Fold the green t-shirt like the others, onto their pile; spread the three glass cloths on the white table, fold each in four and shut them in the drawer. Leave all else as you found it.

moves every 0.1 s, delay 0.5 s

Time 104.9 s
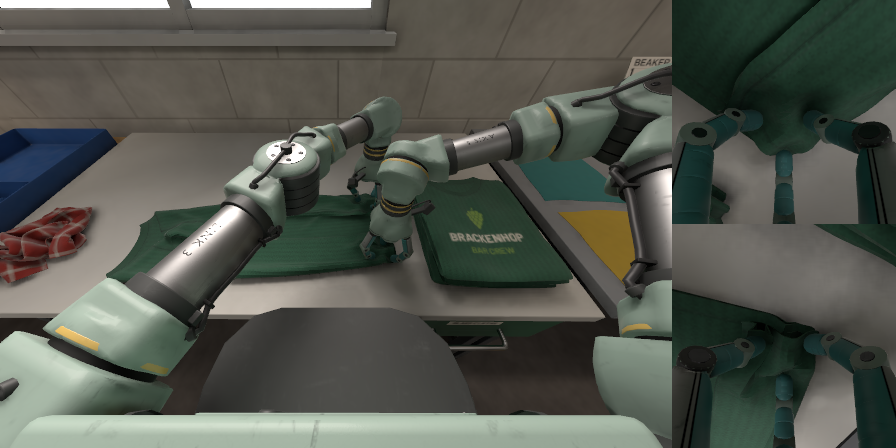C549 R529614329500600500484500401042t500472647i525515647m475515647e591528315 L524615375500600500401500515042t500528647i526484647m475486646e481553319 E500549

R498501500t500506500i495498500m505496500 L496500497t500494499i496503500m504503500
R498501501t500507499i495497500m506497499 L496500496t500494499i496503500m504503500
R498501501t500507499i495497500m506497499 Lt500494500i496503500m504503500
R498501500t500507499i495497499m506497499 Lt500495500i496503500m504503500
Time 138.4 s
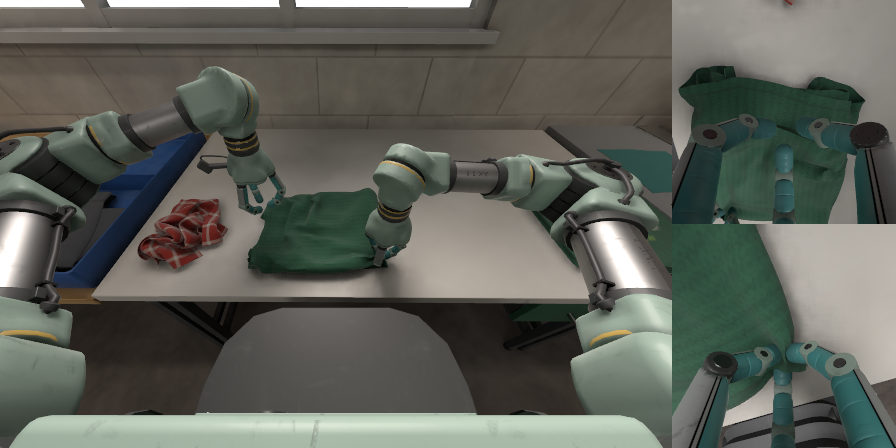C549 R527613324500600500559500419004t500490645i509504646m491504647e596558316 L458594350500600500441500581020t500521643i514492642m485491642e399547313 E500549

L553499519
L553501518
L554503518
L554504517
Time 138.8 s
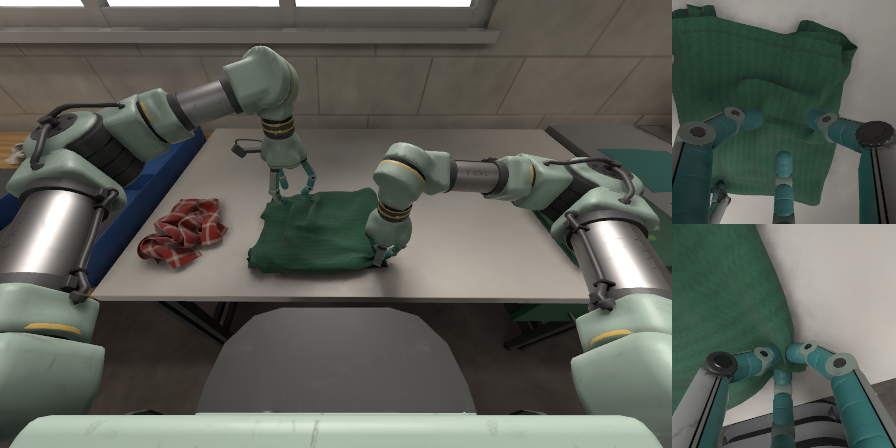C549 R527613324500600500559500419004t500490645i509504646m491504647e596558316 L474590356500600500441500581047t500532647i527484646m473484647e415543320 E500549

L553506517
L553508517
L551510516
L544511513
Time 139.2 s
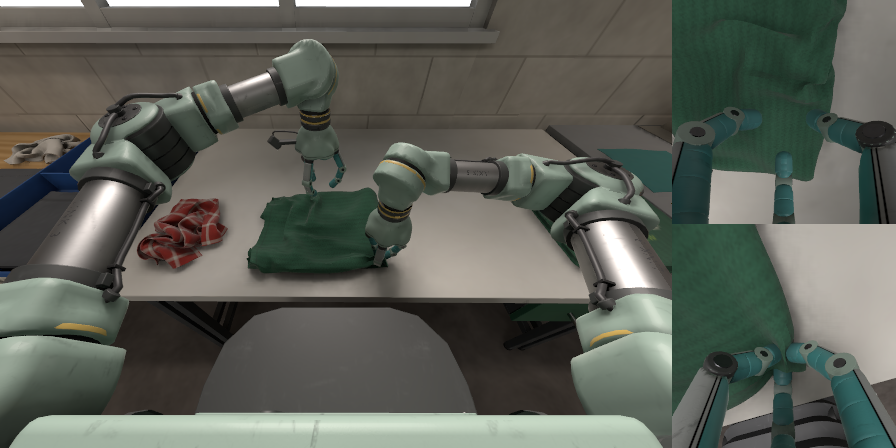C549 R527613324500600500559500420004t500490645i509504646m491504647e596558316 L491590363499600499441500581047t500532647i528484646m473484647e434542325 E500549

L533510509
L519506505
L508503502
hold
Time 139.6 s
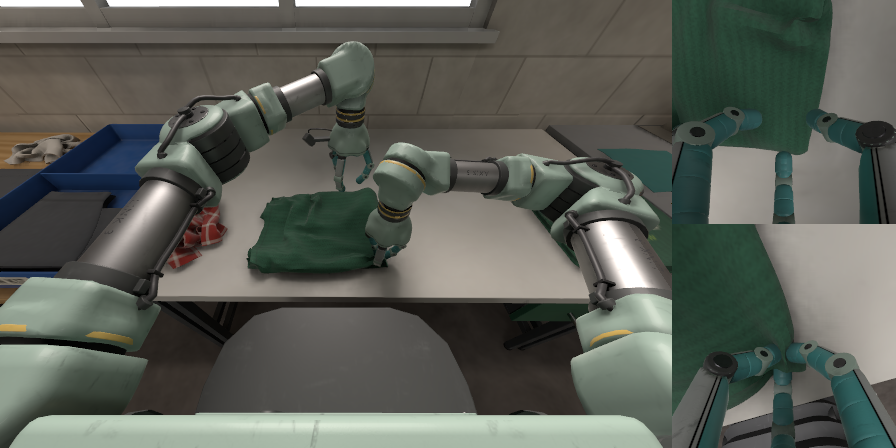C549 R527613324500600500559500420004t500490645i509504646m491504647e596558316 L511592370500600499441500581048t500532647i528484646m473484647e462544324 E500549

hold
hold
hold
L499503496
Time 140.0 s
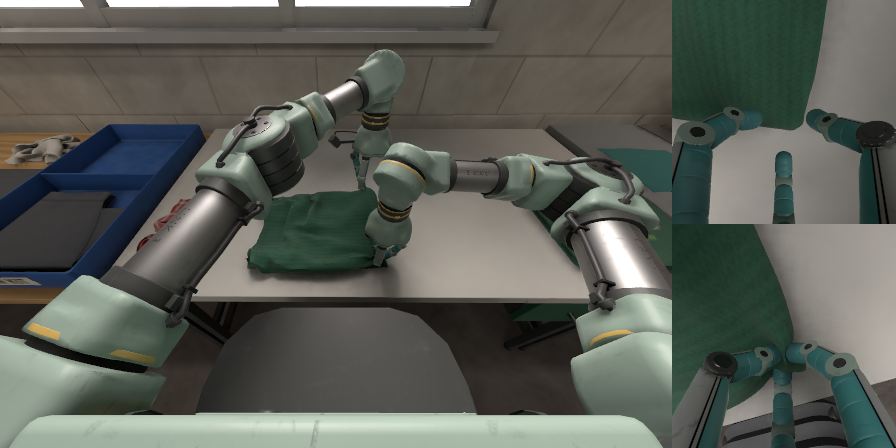C549 R526613324500600500559500420004t500490645i509504646m491504647e595558316 L521595373499600499441500581048t500532647i528484646m473484647e475545320 E500549

L500510494
L501518493
L502525492
L502529491
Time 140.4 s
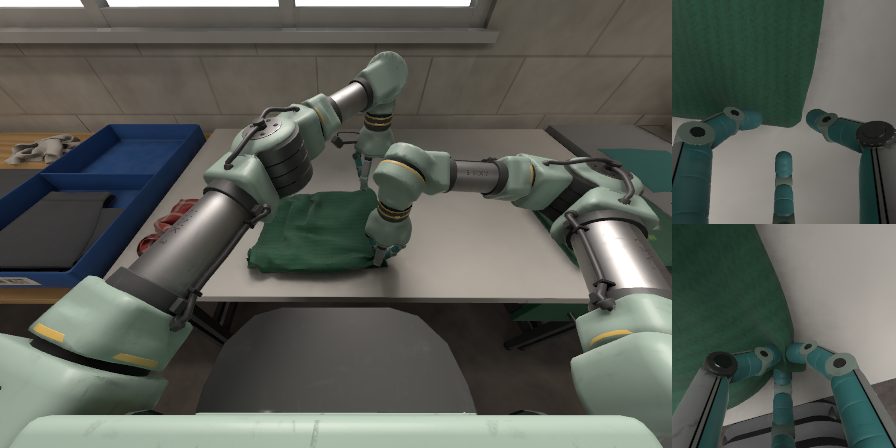C549 R526613324500600500559500420004t500490645i509504646m491504647e595558316 L522596374500600500441500581048t500532647i528484646m473484647e478545320 E500549

L502530491
L502526492
L502521493
L501515495
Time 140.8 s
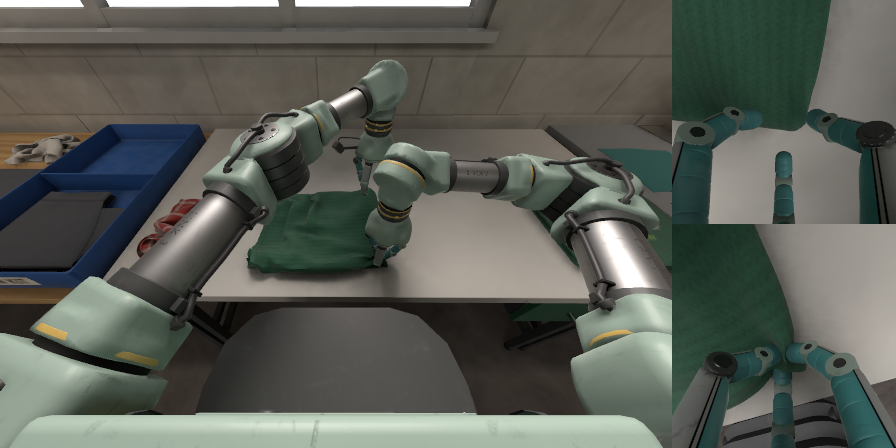C549 R526613324500600500559500420004t500490645i509504646m491504647e595558316 L523599373500600500441500581048t500532647i528484646m473484647e476547320 E500549

L500510496
L499506498
L498505498
hold
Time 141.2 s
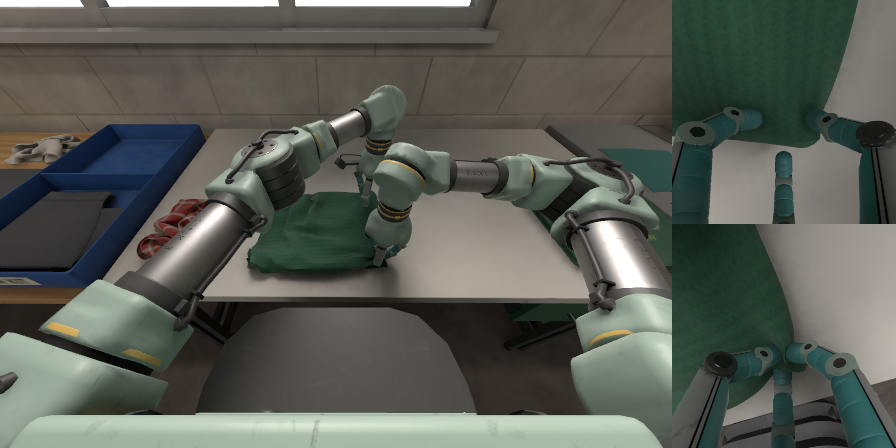C549 R526613324500600500559500420004t500490645i509504646m491504647e595558316 L524609371500600500441500581048t500532647i528484646m473484647e474553321 E500549

hold
hold
Lt500496500i498501501m503502500
Lt500495500i497502501m504503500
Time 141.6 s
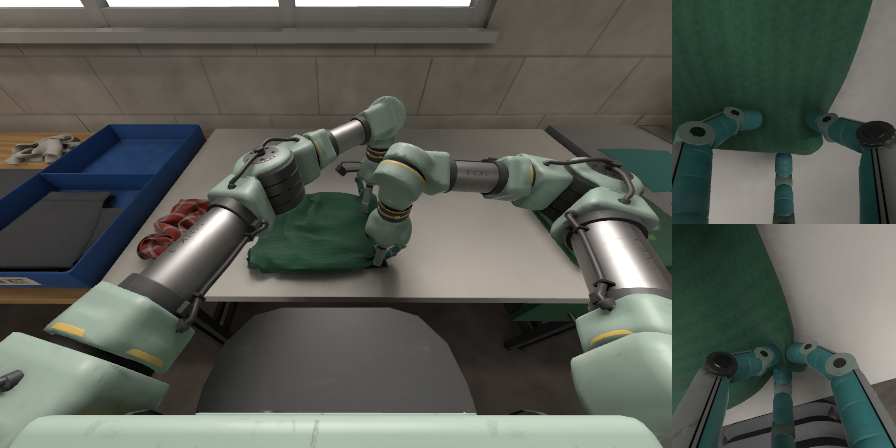C549 R526613324500600500559500420004t500490645i509504646m491504647e595558316 L525613370500600500441500581047t500532647i527484646m473484647e474556321 E500549

L498500498t500495500i497502501
Lt500495500i496502500m504503500
Lt500495500i496503500m504502500
Lt500495500i496503500m505502500
Lt500494500i496502500m505503500
Lt500494500i495502500m505503500
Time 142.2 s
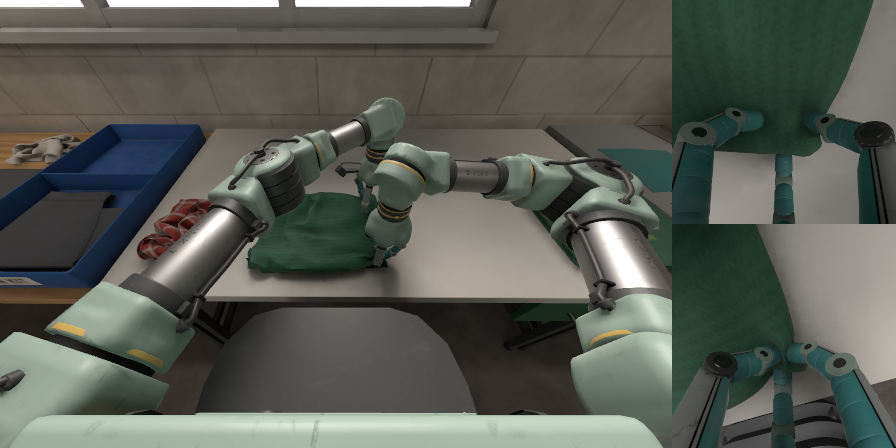C549 R526613324500600500559500420004t500490645i509504646m491504647e595558316 L525613370499600500441500581042t500529647i525485647m475486647e474557322 E500549

Lt500494500i495502500m505503500
Lt500493499i495503500m506504499
Lt500493499i495503500m506504499
Lt500493499i495503500m507504499
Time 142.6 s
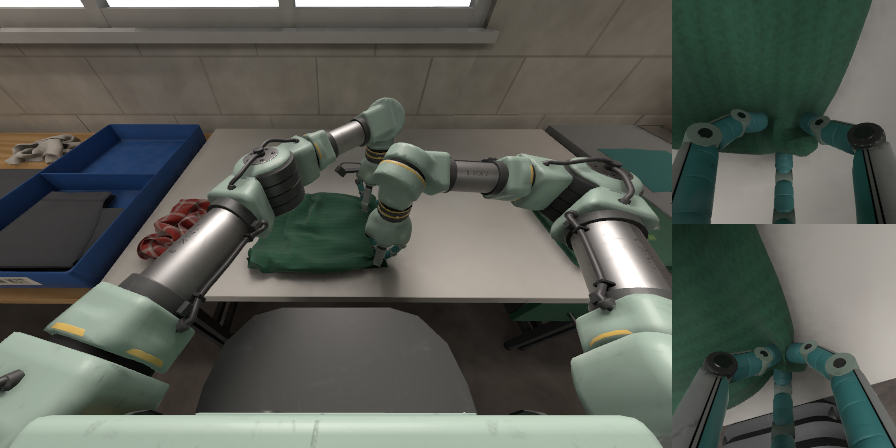C549 R526613324500600500559500420004t500490645i509504646m491504647e595558316 L524613370499600500441500581034t500525647i522487647m479487647e473557322 E500549

Lt500498499i494503499m507504499
Li496502499m503502498
Lt500485493i482510490m519512489
Lt500472484i468518476m533520474
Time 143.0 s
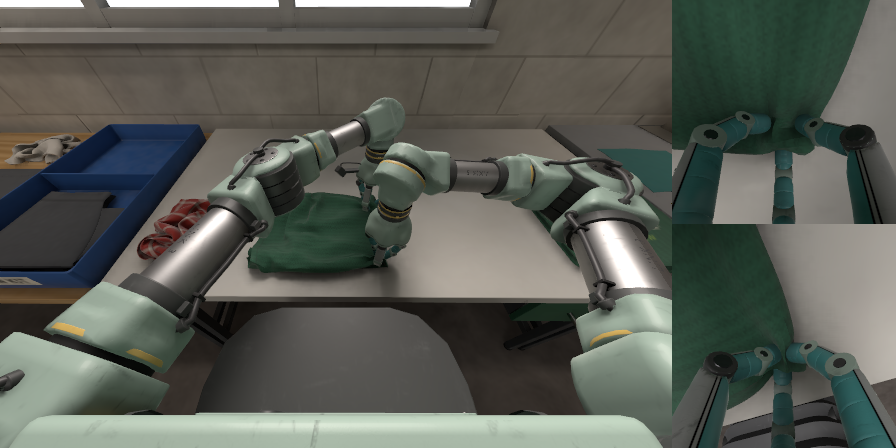C549 R526613324500600500559500420004t500490645i509504646m491504647e596558316 L524613370499600500441500581025t500519648i519489647m482489648e473557322 E500549

Lt500465476i461522464m540524462
Lt500470478i466519469m535522465
L498500498m535521466
Lt500471479
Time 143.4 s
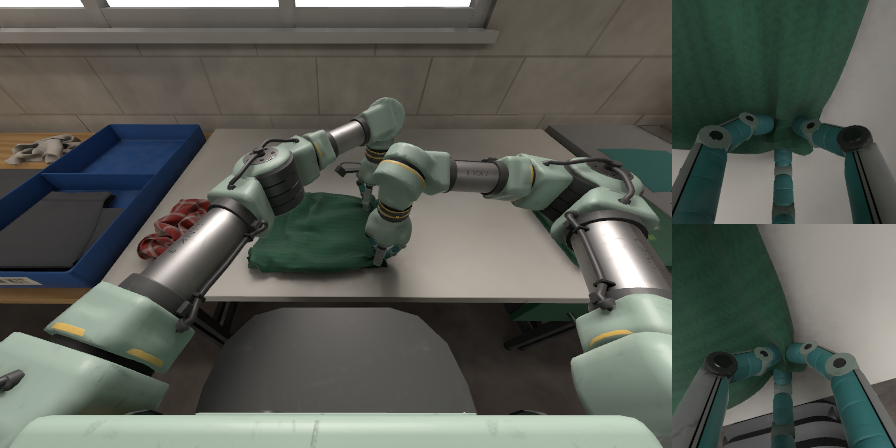C549 R526613324500600500559500420004t500490645i509504646m491504647e595558316 L524613370500600500441500581021t500518647i517490648m484490648e473557322 E500549

L497500498
Lm534522467
hold
L497500498
hold
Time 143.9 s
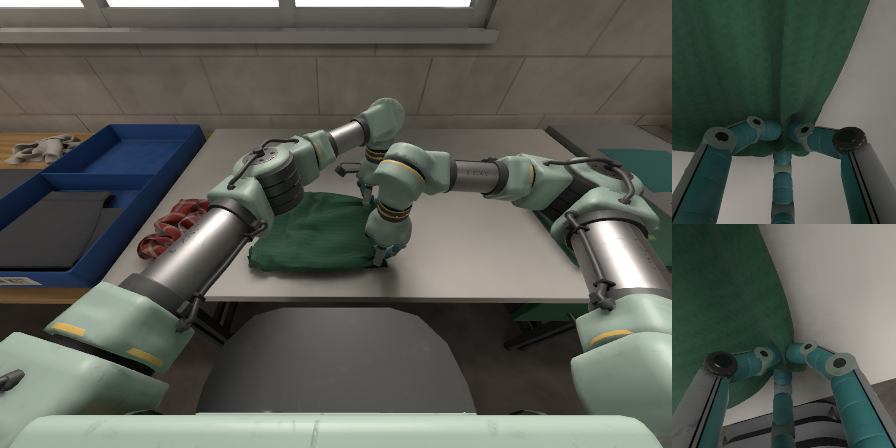C549 R526613324500600500559500420004t500490645i509504646m491504647e596558316 L524613370500600500441500581006t500511645i510495643m491493645e473557322 E500549

hold
L497500499
L497500499
L496500499
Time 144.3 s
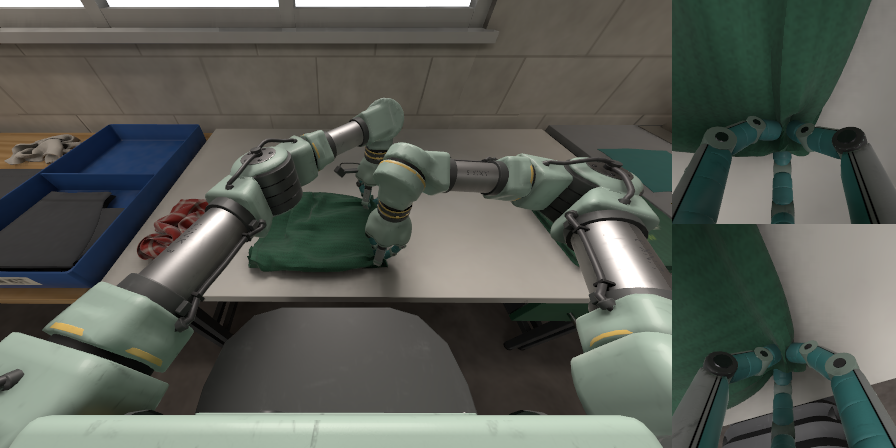C549 R526613324500600500559500420004t500490645i509504646m491504647e596558316 L524613370500600500441500581006t500511645i510495643m491493645e472557322 E500549

hold
L496500498
hold
hold
L497500499
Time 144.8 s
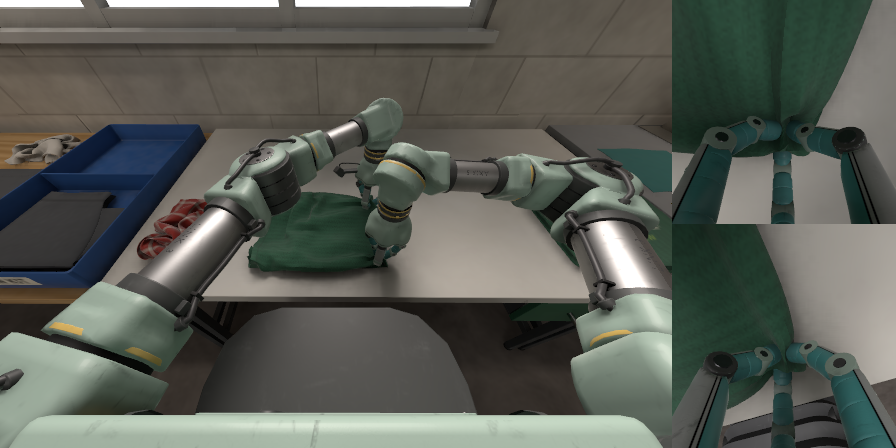C549 R526613324500600500559500420004t500490645i509504646m491504647e595558316 L524613370500600500441500581006t500510645i510495643m491493645e472557322 E500549

hold
hold
R498495499 L497495499
R497490499 L496489499
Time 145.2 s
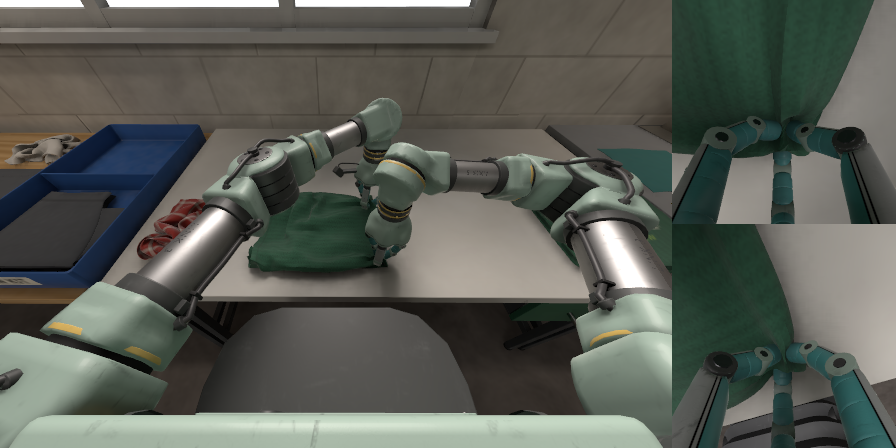C549 R526613324500600500559500420004t500490645i509504646m491504647e595558316 L523613370500600500441500581006t500510645i510495643m491493645e471557322 E500549

R495481499 L494481499
R493474499 L492474498
R491470498 L490470497
R489469498 L488468497
R487469498 L486468498
R485470498 L485469498
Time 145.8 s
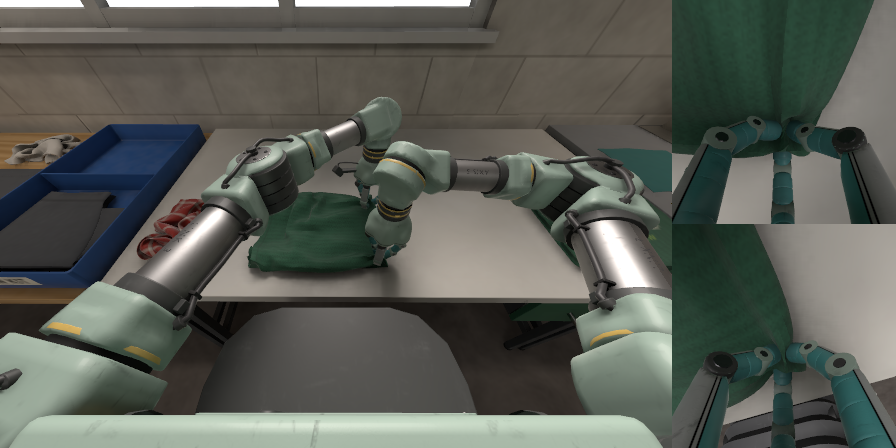C549 R526612324500600500559500420004t500490645i509504646m491504647e595557316 L523612370500600500441500581006t500510645i510495643m491493645e470556322 E500549

R484471498 L484470498
R483472498 L483471497
R486476498 L485475497
R488481498 L488480497
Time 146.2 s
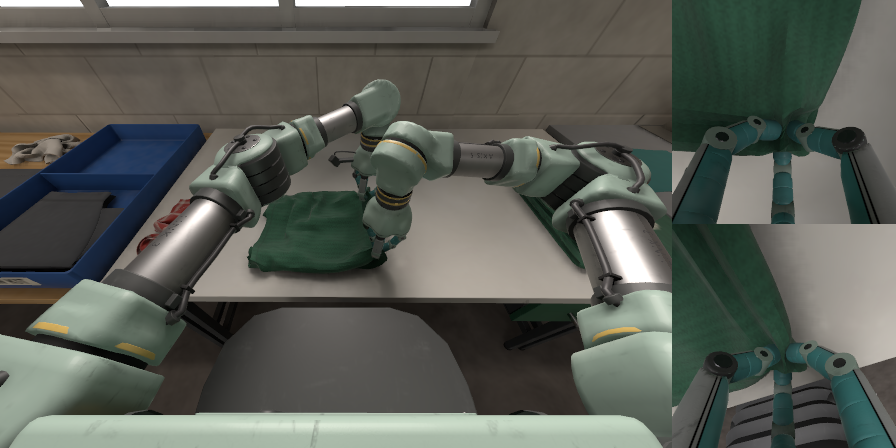C549 R524604324500600500559500420004t500490645i509504646m491504647e593552317 L520604370500600500441500581006t500510645i510496643m491493645e467552323 E500549

R493488498 L492487498i468517471
R496493498
hold
R499498499
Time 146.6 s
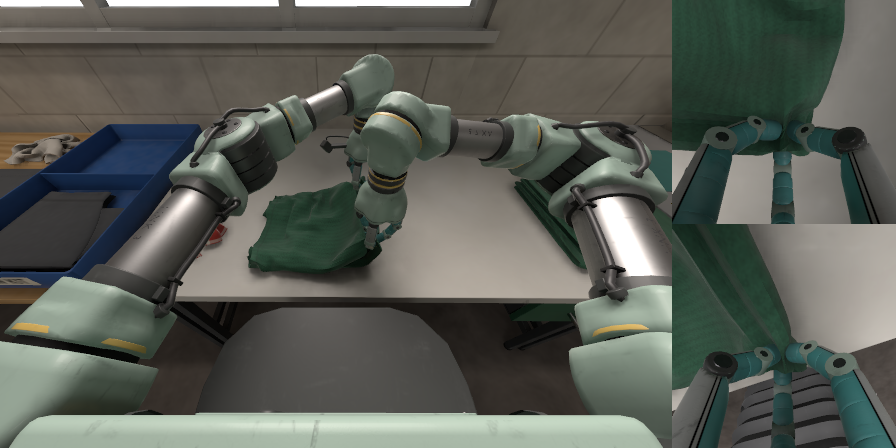C549 R519595324500600500559500420004t500490645i509504646m491504647e588545319 L516595369500600500441500581006t500510645i510496643m491493645e462546324 E500549

hold
hold
hold
hold
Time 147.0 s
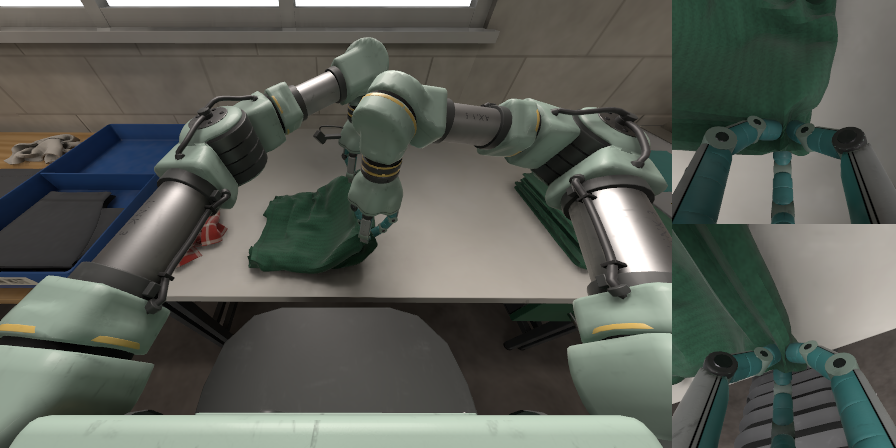C549 R517590323500600500559500420004t500490645i509504646m491504647e585542320 L513590369500600500441500581006t500510645i510496643m491493645e460543324 E500549

hold
L498498498
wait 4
R495492499 L495492498
R491484498 L491484498
R484473498e483487504 L484473498
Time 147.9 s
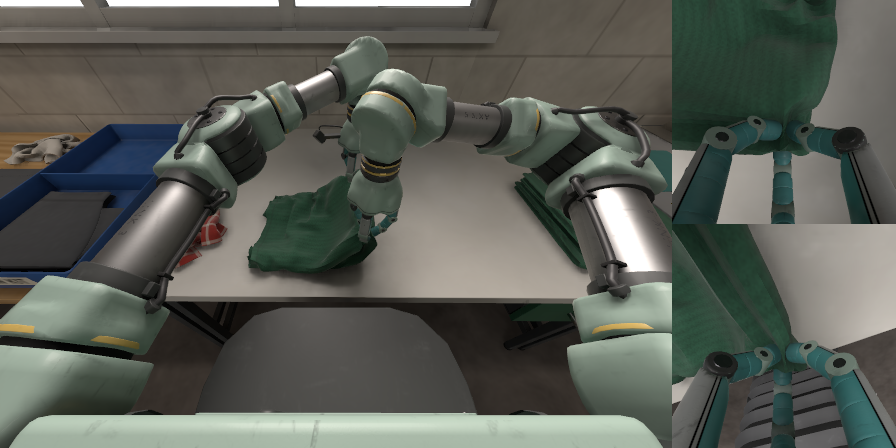C549 R517590323500600500559500420004t500490645i509504646m491504647e585542320 L512590369500600500441500581006t500510645i510496643m491493645e459543324 E500549

R478465498e478480504 L478465497
R474460498 L474460497
R474458497 L474458497
R478463497 L477463498
R482471497 L483470498
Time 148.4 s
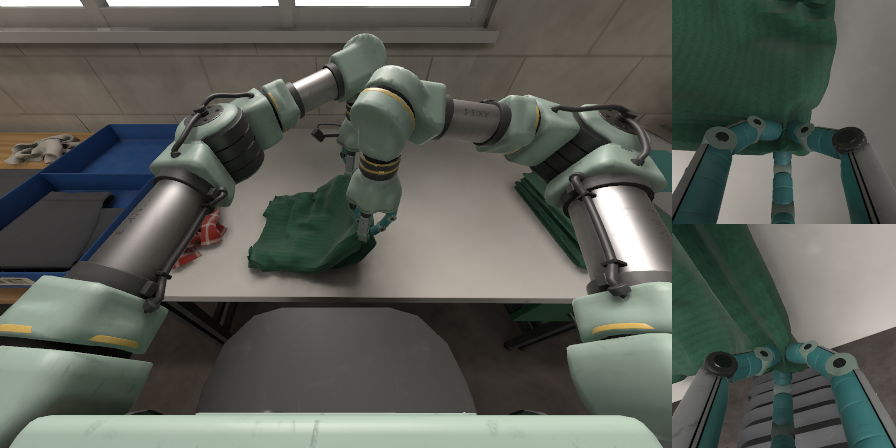C549 R516588323500600500559500419004t500490645i509504646m491504647e584541320 L511588369500600500441500581006t500510645i510496643m491493645e458542324 E500549

R489482498 L489481498
R495490499
hold
hold
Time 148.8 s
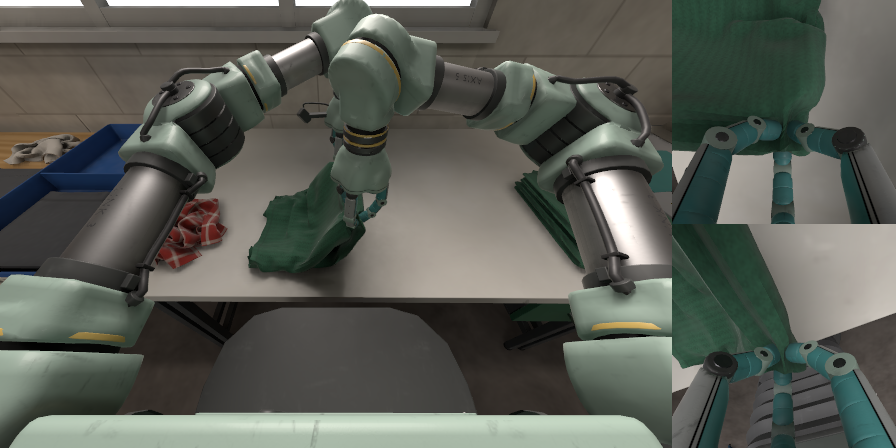C549 R509577323500600500559500420004t500490645i509504646m491504647e576533321 L505577369500600500441500580006t500510645i510496643m491493645e452534324 E500549

hold
hold
R499496498 L499496498
R499491499e500495501 L500491498e503493500
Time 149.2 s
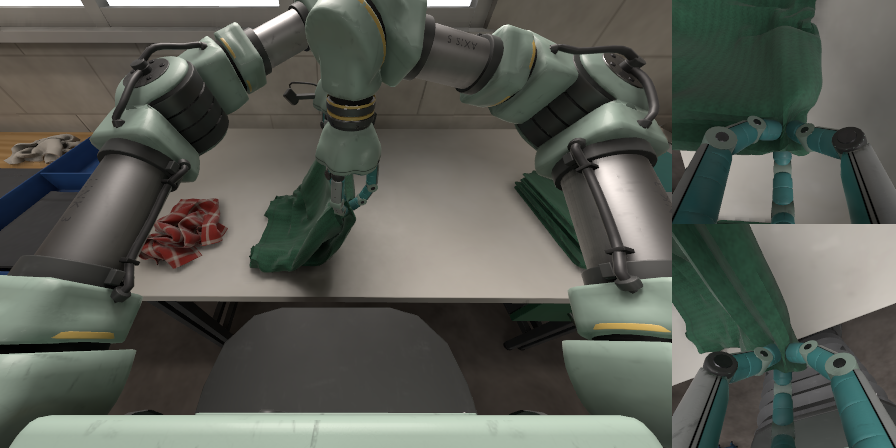C549 R504570323500600500559500420004t500490645i509504646m491504647e572527321 L500569368500600500441500581006t500510645i510496643m491493645e450529323 E500549

R500484499e500487501 L500483498e503486500
R500476499e501479501 L500475498e503478500
R500470498e501473500 L500469498e504474500
R500466498e500469499 L499466499e504470499
R500465498e500469499 L499465499e505470499
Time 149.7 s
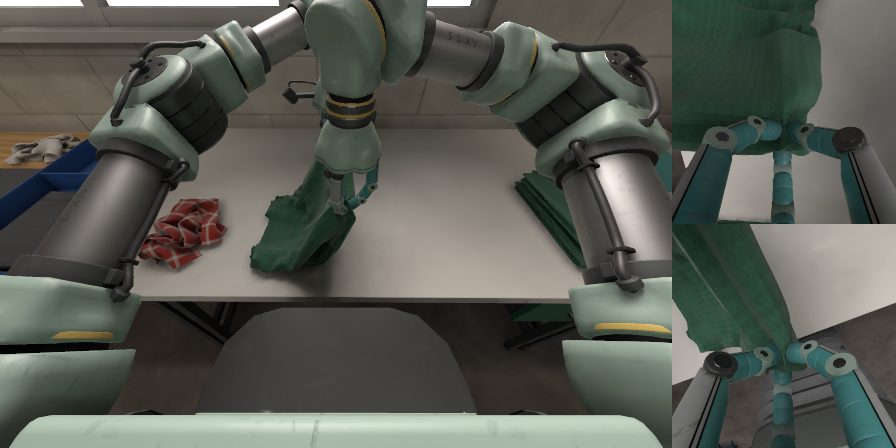C549 R504569323500600500559500420004t500490645i509504646m491504647e572527321 L500569368500600500441500581006t500510645i510496643m491493645e450529323 E500549

R500469499e500472500 L499469499e504473500
R499469499e500472500 L500470498e504474500
R499470499e500472500 L500471498e503474500
R499471498e500473500 L500472498e503475501
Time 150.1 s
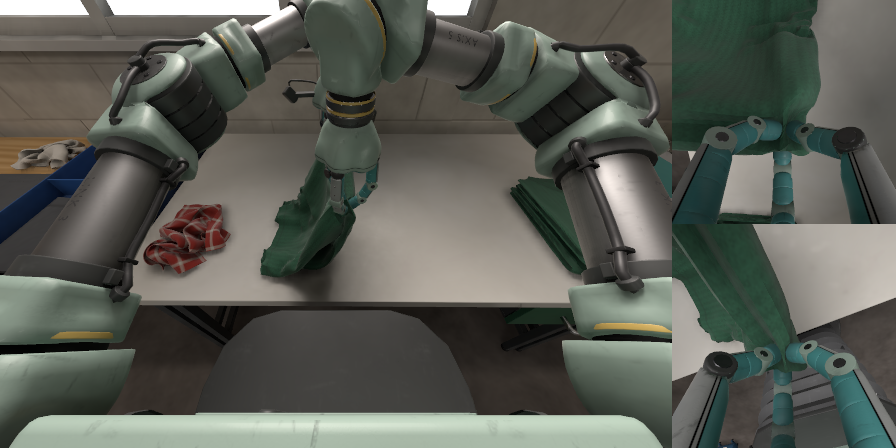C549 R504569323500600500559500420004t500490645i509504646m491504647e572528321 L500568368500600500441500581006t500510645i510496643m491493645e450530322 E500549

R500471498e501473500 L499470498e503474500
R500472498e501474500 L499471498e503475501
R500471499e501473500 L499470498e503474500
R500472499e501474500 L500472499e503475501
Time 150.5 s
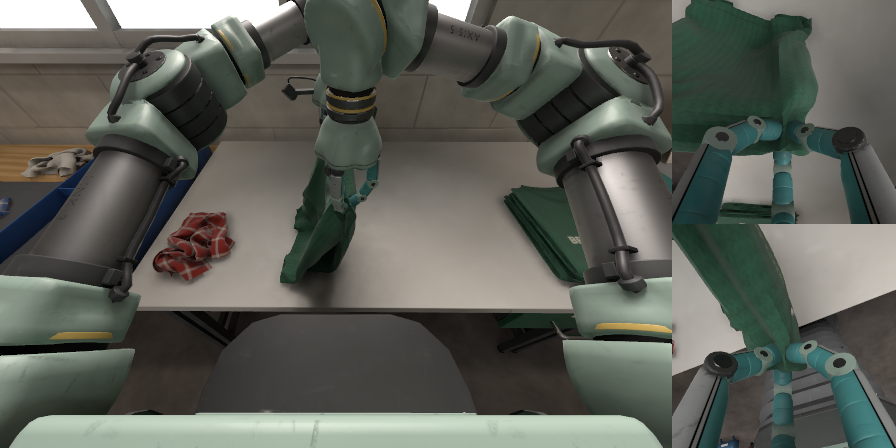C549 R504568323500600500559500419004t500490645i509504646m491504647e571527320 L500567368500600500441500581006t500510645i510496643m491493645e450529322 E500549

R500470499e501472500 L500470499e504473500
R500470498e500473500 L500470499e504473501
R499470498e500473501 L499470498e503473501
R499474498e501475501 L499474498e501476502
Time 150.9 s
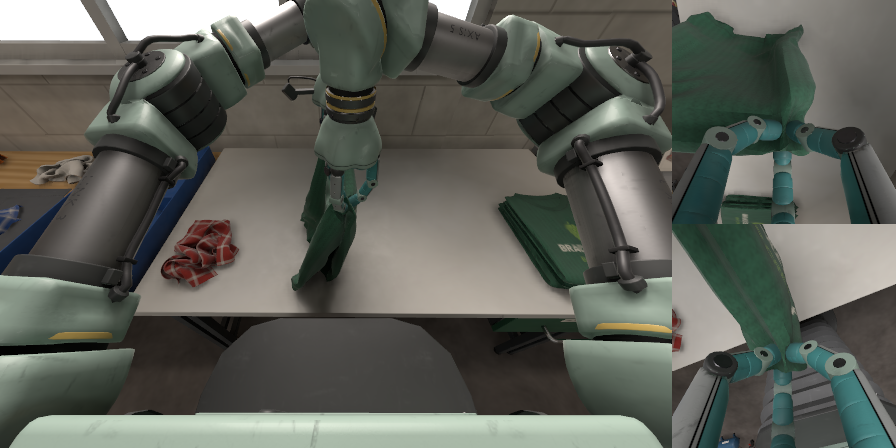C549 R504568323500600500559500420004t500490645i509504646m491504647e571527320 L500567368500600500441500581006t500510645i510496643m491493645e450529322 E500549

R499480498e501481501 L499480498e501482502
R500488499 L499487498e502490501
R500494499 Le504498501
hold
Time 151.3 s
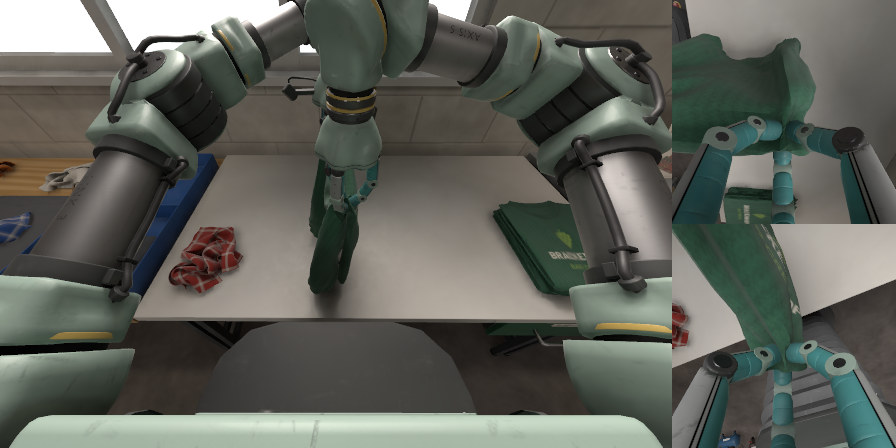C549 R504568323500600500559500420004t500490645i509504646m491504647e572526320 L500568368500600500441500581006t500510645i510496643m491493645e450528322 E500549

hold
hold
hold
hold
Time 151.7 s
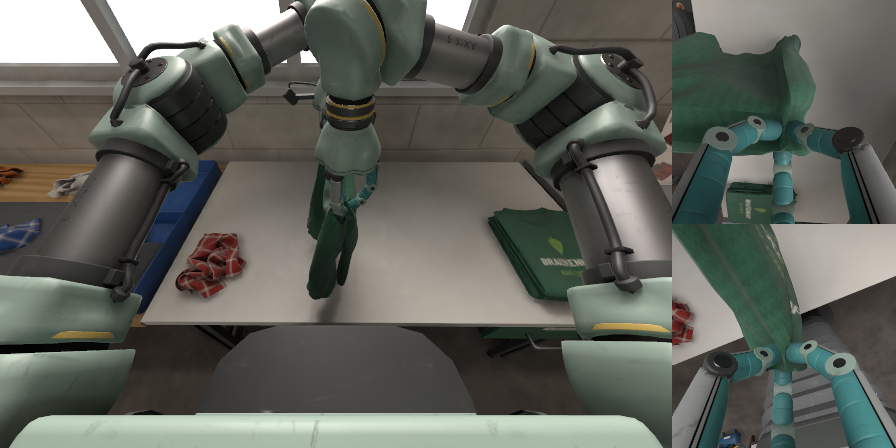C549 R504570323500600500559500419004t500490645i509504646m491504647e572528321 L500570368500600500441500581006t500510645i510496643m491493645e449529323 E500549

R502496499500497500500 L497495499501497500500
R505493501501494500500 L495493500501494499500
R509488504501489500500 L491489501501489499500
R511485506502485500500 L488485501502485499500
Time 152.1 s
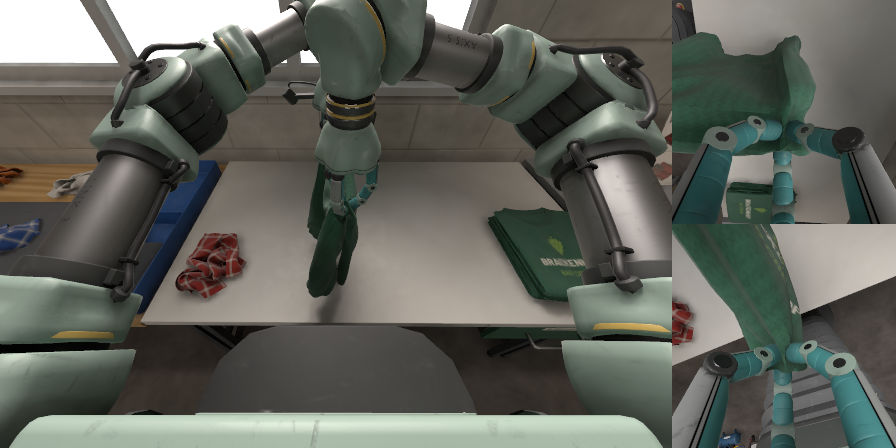C549 R504570323500600500559500420004t500490645i509504646m491504647e572528320 L500569368500600500441500581006t500510645i510496643m491493645e449529322 E500549

R513483508502483500500 L485483501502482500500
R514482509502482500500 L485482500502481500500
R514481509503481500500 L485482499503482499500
R513481510504481499500 L486481499504482499500
